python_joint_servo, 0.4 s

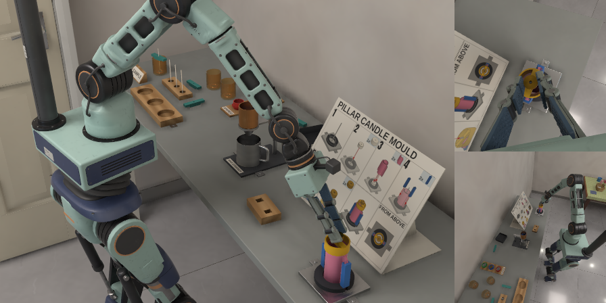R joints 78 40 11 104 -32 8 25, 257 -585 160, 20 -45 -87, -91 -41 0, 25. Torso joints 418. Base. Camera -647 -1302 1078, 54 66 -53, 77 -64 -2
arm.servo_j([1.358, 0.707, 0.186, 1.813, -0.564, 0.143, 0.444])
arm.gripper.move(0.025)
torso.move(0.418)
base.move(0.000, 0.000, 0.000)

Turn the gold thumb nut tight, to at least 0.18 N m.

arm.servo_j([1.361, 0.708, 0.189, 1.812, -0.564, 0.144, 0.442])
arm.gripper.move(0.040)
